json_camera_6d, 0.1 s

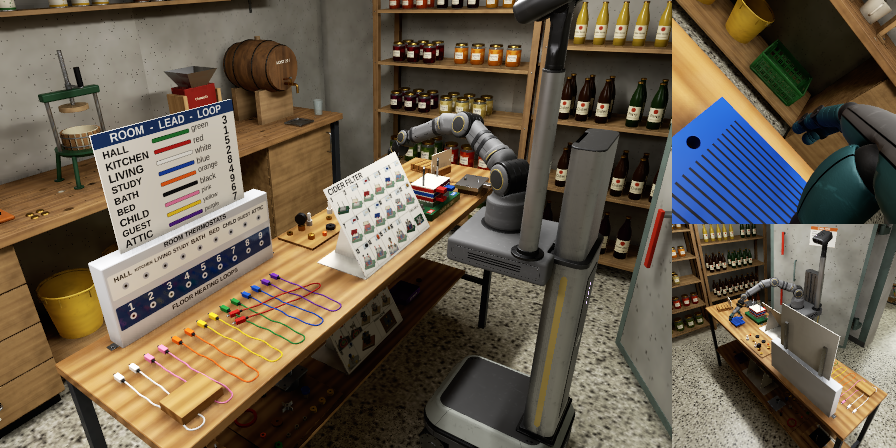R 193 -186 2099, 4 90 44, -82 -23 53, 81, tips 12 -21 98, 18 100 98, 4 101 99. Base. Camera 823, -4 -90 -44
{"arm": {"position": [0.193, -0.186, 2.099], "rotation": [-0.575, 0.380, -0.724, -0.817, -0.226, 0.530], "gripper": 0.081, "thumb": [0.012, -0.021, 0.098], "index": [0.018, 0.100, 0.098], "middle": [0.004, 0.101, 0.099]}, "base": [0.000, 0.000, 0.000]}

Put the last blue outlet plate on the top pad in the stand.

{"arm": {"position": [0.196, -0.161, 2.109], "rotation": [-0.572, 0.379, -0.728, -0.820, -0.223, 0.528], "gripper": 0.081, "thumb": [0.012, -0.021, 0.097], "index": [0.018, 0.098, 0.099], "middle": [0.004, 0.099, 0.100]}, "base": [0.000, 0.000, 0.000]}
